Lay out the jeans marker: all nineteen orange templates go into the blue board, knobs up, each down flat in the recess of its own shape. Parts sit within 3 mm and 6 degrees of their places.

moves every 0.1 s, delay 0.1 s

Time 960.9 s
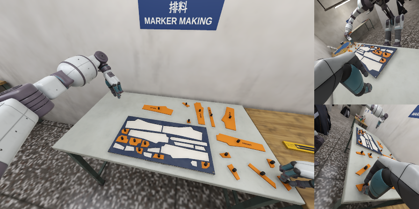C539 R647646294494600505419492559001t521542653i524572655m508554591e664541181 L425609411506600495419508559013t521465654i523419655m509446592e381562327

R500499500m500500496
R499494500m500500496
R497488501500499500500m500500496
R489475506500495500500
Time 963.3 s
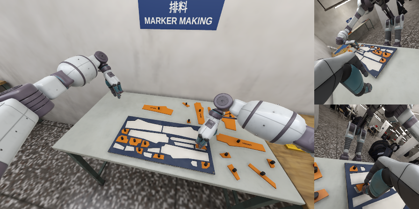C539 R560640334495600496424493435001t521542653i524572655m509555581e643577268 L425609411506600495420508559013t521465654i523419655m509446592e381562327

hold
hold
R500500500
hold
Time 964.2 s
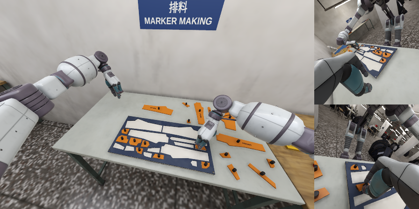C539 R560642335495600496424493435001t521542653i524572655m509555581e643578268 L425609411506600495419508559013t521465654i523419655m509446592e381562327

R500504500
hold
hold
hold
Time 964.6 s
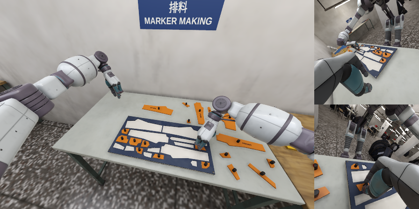C539 R560643335495600496424493435001t521542653i524572655m509555581e643579269 L425609411506600495420508559013t521465654i523419655m509446592e381562327

Rt500503499i500497499
R500500500t501500500i500500501
Rt500499500i500501500
Rt500499500
Rt500499500i500501499
Rt500499500i500502500
Rt500495500i499506500m500500501
Rt500493500i499508500m500501504
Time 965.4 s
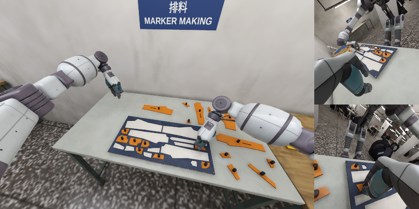C539 R560643335495600496424493435004t521540653i524574655m509555581e643579268 L425609411506600495420508559013t521465654i523419655m509446592e381562327

Rt500495500i499506500m500501505
Rt500498500m500501505
Rm500500503
R500497500m500500503
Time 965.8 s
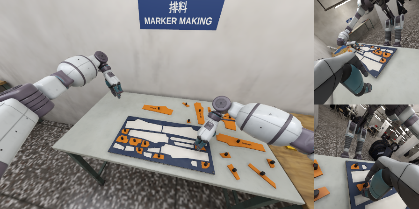C539 R560643335495600496424493435013t521535653i523581655m509556586e643579268 L425609411506600495420508559013t521465654i523419655m509446592e381562327

R500492500m500500503
R502484500500501500500
R506474501500503500500m500500502e507486496
R517474503500508500500m500500502e513484488
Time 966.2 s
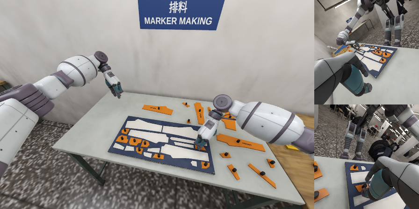C539 R560640335495600496424493436013t521535653i523581655m509556590e643578268 L425609411506600495420508559013t521465654i523419655m509446592e381562327

R531483506500516500500e518487476
R544494507500523500500m500499502e522491465
R554497509500528501500e523490459
R557501509500530501500e522490457
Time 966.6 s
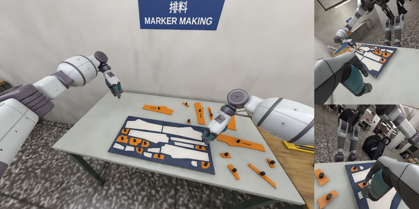C539 R572632337495600497412494454013t521535653i523581655m509555592e650572259 L425609411506600495419508559013t521465654i523419655m509446592e381562327

R558501510500531500500e520489457
R558500510500531500500e517490459
R558500510501531500500e514490462
R556502509501530500500e512489464
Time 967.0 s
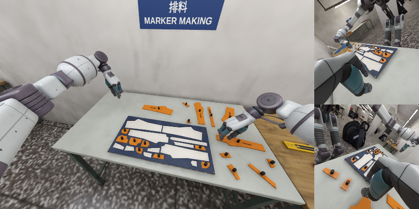C539 R597632341493600499400493498013t521535653i523581655m509555593e659567242 L425609411506600495420508559013t521465654i523419655m509446592e381562327

R553505509501528500500
R542510507500523500500
R527516505501515500500
R513518503501507499500
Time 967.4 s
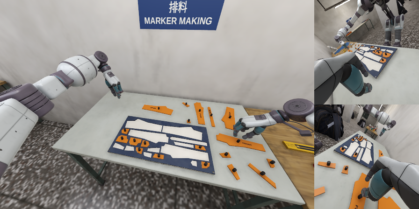C539 R618633345493600502407492537013t521535653i523581655m509555593e662564230 L425608411506600495419508559013t521465654i523419655m509446592e381562327

R505513501500503499500
R500507500
hold
hold
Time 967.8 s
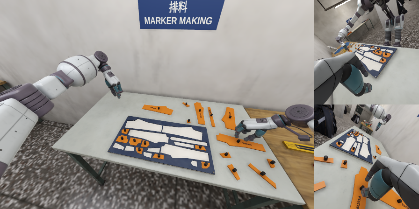C539 R622639346493600503410493544013t521535653i523581655m509555593e663566228 L425609411506600495419508559013t521465654i523419655m509446592e381562327

hold
R500504500501500500500
R500508501t500502500i500497500
R500512500t500505500i500494500
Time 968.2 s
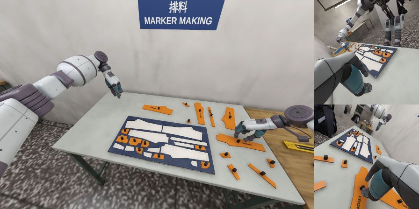C539 R622640346493600503410493544013t521535653i523581655m509555593e663566228 L425609411506600495420508559013t521465654i523419655m509446592e381562327

R500513500i501494500
R500511500t500505500i501494500
R500507500t500504500i501494500
R500503500t500504500i501494500
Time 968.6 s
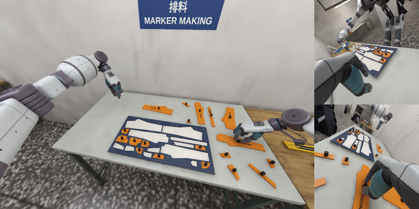C539 R622645346493600503410492544004t521540653i524574655m509555593e662568228 L425609411506600495420508559013t521465654i523419655m509446592e381562327

Rt500504500
Rt500503499i500496498
R500501500t501506498i501494497m500500496
hold
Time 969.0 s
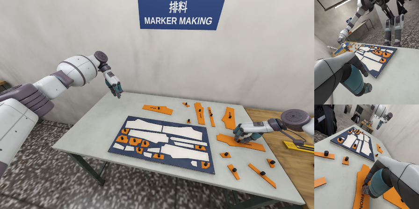C539 R622645346493600504410492544001t521541654i524572655m509555592e662568229 L425609411506600495420508559013t521465654i523419655m509446592e381562327

Rt501507498i501493498m500500496
R500499500m500500496
R500496500m500500496
R498491500
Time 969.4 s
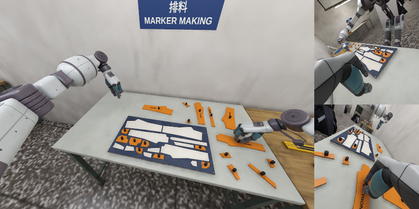C539 R622645346493600503410492544001t521542653i524572655m509555587e662568228 L425609411506600495419508559013t521465654i523419655m509446592e381562327

R492479499m500500496e502490499
R485469497500499500500e503486496
R472465494e503487495
R460470491500498500500m500500498e502492498
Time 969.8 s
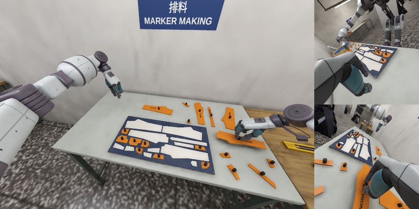C539 R618636345493600504410492543001t521542653i524572655m509555582e663565228 L425609411506600495419508559013t521465654i523419655m509446592e381562327

R453480490e501495500
R450491490500498500500e500499503
R448497490500498501500e499502505
R448499489500498501500e497504510
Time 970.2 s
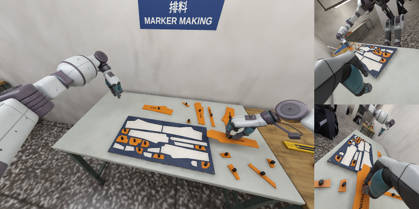C539 R597629341494600504409493541001t521542653i524572655m509555581e663562227 L425609411506600495420508559013t521465654i523419655m509446592e381562327

R449500489500498501500e497504511
R448500489500498501500
R448499489
R448500490500498501500
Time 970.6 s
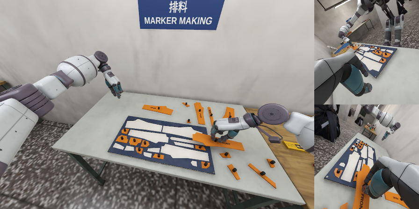C539 R575628336494600503408493538001t521542653i524572655m509555581e662564232 L425609411506600495420508559013t521465654i523419655m509446592e381562327

R449500489e493507520
R449500489500498500500e492506523
R449501490500498500500e490508526
R450504490500498501500e488511527
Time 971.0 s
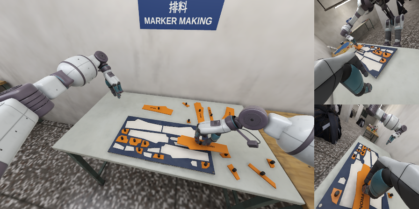C539 R553629332494600503407493536001t521542653i524572655m509555581e659567241 L425609411506600495420508559013t521465654i523419655m509446592e381562327

R456509491500498501500e488513524
R464516492e489514519
R477521495
R489520497
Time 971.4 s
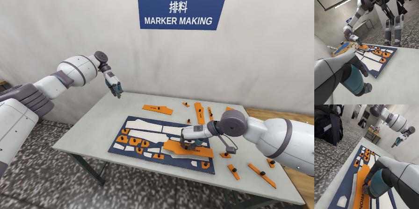C539 R535634328493600503406493534001t521542653i524572655m509555581e654573251 L425609411506600495420508559013t521465654i523419655m509446592e381562327

R497515499
R500507500
R500503500
hold
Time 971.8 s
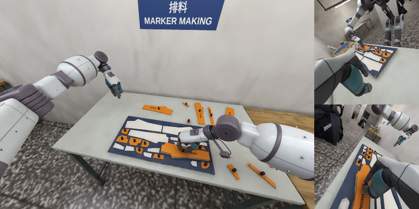C539 R533640328493600503406492534001t521542653i524572655m509555581e652576252 L425609411506600495420508559013t521465654i523419655m509446592e381562327

hold
hold
R500501500500500499500
R500502501
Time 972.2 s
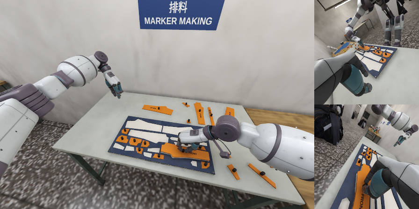C539 R533640328493600503406492534001t521542653i524572655m509555581e652576252 L425609411506600495420508559013t521465654i523419655m509446592e381562327

R499504501500500499500
R500505500
R500504500
R500503500
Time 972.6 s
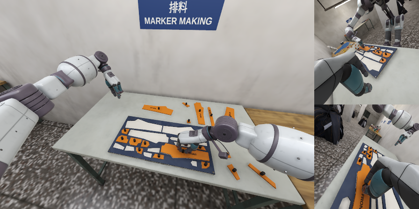C539 R533642328494600503406494534001t521542653i524572655m509555581e652577253 L425609411506600495420508559013t521465654i523419655m509446592e381562327

R500502500
R500502500
R500501500
hold
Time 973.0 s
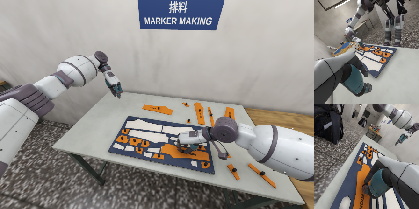C539 R533643328494600503406493534001t521542653i524572655m509555581e652578253 L425609411506600495420508559013t521465654i523419655m509446592e381562327

hold
Rt500503499i500496499
R500500500t500499500i500499500
Ri500501500
hold
Rt500499500i500501500
Ri500502500
Rt500495500i499506500m500500501
Rt500493500i499509500m500501504
Rt500495500i499507500m500500505
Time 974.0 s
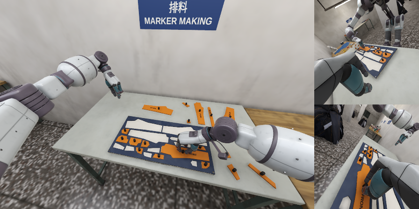C539 R533643328494600503406494534005t521539653i524575655m509555581e652578253 L425609411506600495420508559013t521465654i523419655m509446592e381562327

Rt500498500m500500504
Rm500500503
R500496500m500500503
R501491501
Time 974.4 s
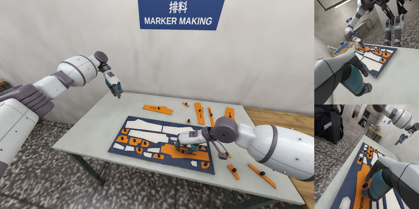C539 R533643328494600503406494534014t521534653i523582655m509555586e652578253 L425609411506600495420508559013t521465654i523419655m509446592e381562327

R506482507500503500500m500500503
R514474515500508500500m500500503
R524476525500515500500e507484494
R533486534500521500500m500500502e507487492
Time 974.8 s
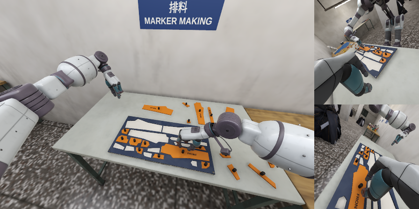C539 R536636331494600503408493539014t521534653i523582655m509555590e653575252 L425609411506600495420508559013t521465654i523419655m509446592e381562327

R538495540500524500500m500500502e505493492
R540499542501525500500e503498494
R541500543501525500500e502499496
R541500543501525500500
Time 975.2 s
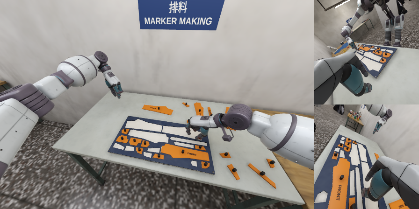C539 R551632347495600505426493567014t521534653i523582655m509555592e655571249 L425609411506600495420508559013t521465654i523419655m509446592e381562327

R540499544501525500500
R540501543501525499500
R540501543501526499500
R540502543501526499500e494504512
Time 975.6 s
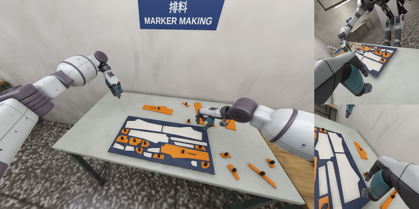C539 R569631366497600506455493589014t521534653i523582655m509555592e654572250 L425609411506600495419508559013t521465654i523419655m509446592e381562327

R540501543501525499500e492503516
R540500544501525499500e490505518
R540501543501525499500e488507521
R539502542501525499500e486506523
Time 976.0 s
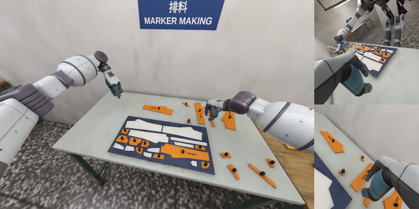C539 R586631384499600507491493599014t521534653i523582655m509555592e651574257 L425609411506600495420508559013t521465654i523419655m509446592e381562327

R534502537501522499500
R527504530501518499500
R517512518501512498500
R507517509
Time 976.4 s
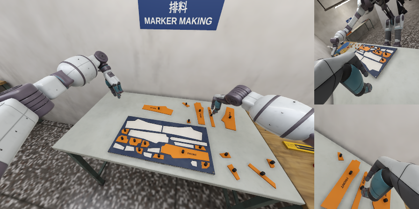C539 R600632398500600507520493598014t521534653i523582655m509555592e645576266 L425609411506600495419508559013t521465654i523419655m509446592e381562327

R502517503
R500513500
R500507499
hold
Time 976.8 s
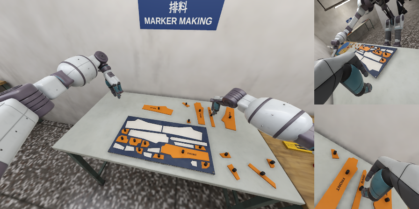C539 R603638402502600507527492596014t521534653i523582655m509555593e643579267 L425609411506600495420508559013t521465654i523419655m509446592e381562327

R500500500500501500500
hold
hold
R500503501
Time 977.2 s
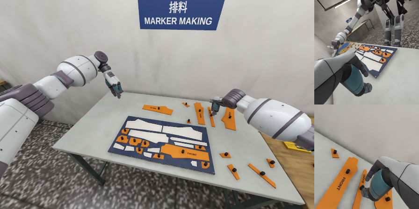C539 R603639402502600508527492596014t521534653i523582655m509555593e643580267 L425609411506600495419508559013t521465654i523419655m509446592e381562327

R500506501i500499500
R500510501t500504500i500495500
R500513500t500505500i500494500e499502500
R500513500i501494500
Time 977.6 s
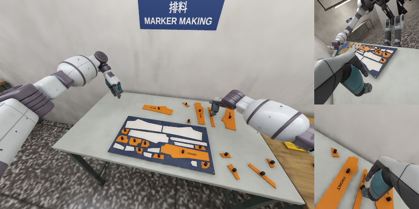C539 R603641403503600508528492596012t521535653i523581655m509555593e642581268 L425609411506600495420508559013t521465654i523419655m509446592e381562327

R500510500t500504500i501494500
R499506500t500504500i501494500
Rt500504500i501494500
Rt500499500i500497500
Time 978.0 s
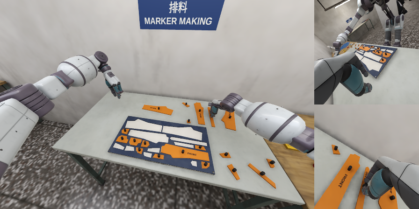C539 R603646402502600507527492596003t521541653i524573655m509555593e642582268 L425609411506600495419508559013t521465654i523419655m509446592e381562327

Rt501503499i501495498m500499499
Rt501506498i501494497m500499496
Ri501495498
Rt501508498i501494498m500500496
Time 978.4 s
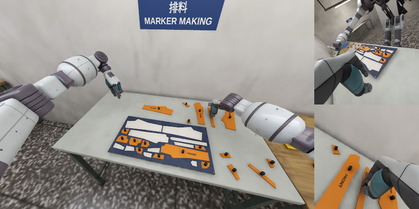C539 R603646402502600508527492596002t521541653i525571655m509554591e642582268 L425609411506600495419508559013t521465654i523419655m509446592e381562327

R500497500m500500496
R500492500500499500500t501506499m500500496
R497482496500497500500t500506499m500500496
R491469491500493500500
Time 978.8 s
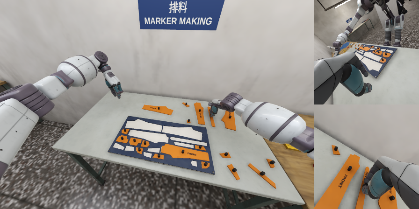C539 R603645402503600508527492596001t522542653i525571655m509554586e642581268 L425609411506600495420508559013t521465654i523419655m509446592e381562327

R484465483500487500500m500500497
R477468476500481500500e516481484
R471480471499477501500t501506498m500501498e515484483
R468491469499475501500e512491483
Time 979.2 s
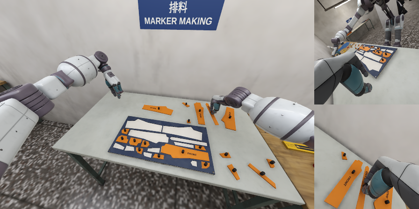C539 R596632396502600509509491599001t521542653i525571655m509554582e647575263 L425609411506600495419508559013t521465654i523419655m509446592e381562327

R468498468499474501500e510494484
R468500468499474501500e508494487
R467500468499474501500e507494489
R467501468499474501500e505496491
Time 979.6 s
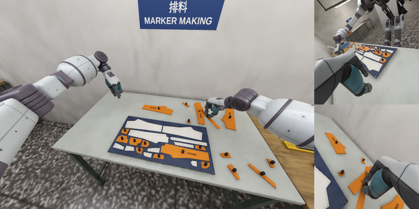C539 R583629383499600508473492596001t521542653i525571655m509555581e652572256 L425609411506600495420508559013t521465654i523419655m509446592e381562327

R467501468499474501500e504497493
R468500468499474501500
R468501468499474501500
R467501468499474501500
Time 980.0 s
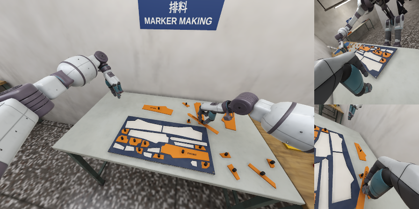C539 R569629369496600507439492579001t521542653i525571655m509555581e654570253 L425609411506600495419508559013t521465654i523419655m509446592e381562327

R467502468499474501500
R467502468499474501500
R469506470499476501500e494505509
R472513474499478500500
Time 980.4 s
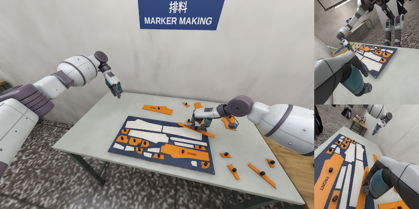C539 R557629357494600505417492555001t521542653i525571655m509555581e653572254 L425609411506600495420508559013t521465654i523419655m509446592e381562327

R479520481499483500500
R488524488498490500500
R495520494499496501500
R498512498
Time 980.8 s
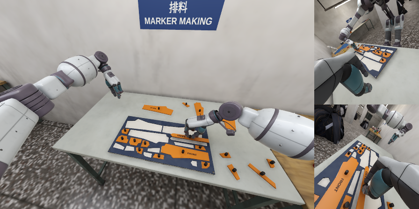C539 R546637346493600503404493528001t521542653i525571655m509555581e650577257 L425609411506600495420508559013t521465654i523419655m509446592e381562327

R500506499
hold
hold
hold
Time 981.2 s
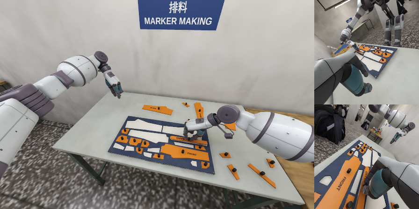C539 R545640346493600502404492527001t521542653i525571655m509555581e649578257 L425609411506600495420508559013t521465654i523419655m509446592e381562327

R500501501499501499500
R500503501498502498500
R500504500499502499500t502506499
R500505500
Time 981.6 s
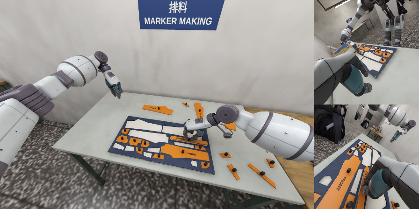C539 R545641346494600501405494529001t521542653i525571655m509555581e649578258 L425609411506600495420508559013t521465654i523419655m509446592e381562327

R500505500
R500504500
R500504500
R500505500
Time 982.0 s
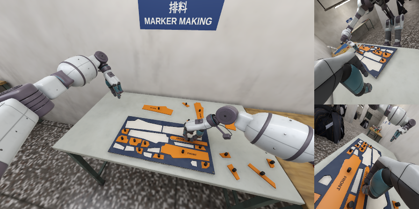C539 R545642346494600501405494530001t522542653i525571655m509555581e649579258 L425609411506600495420508559013t521465654i523419655m509446592e381562327

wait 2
R500501500
R500497500
R500496500
R500495500
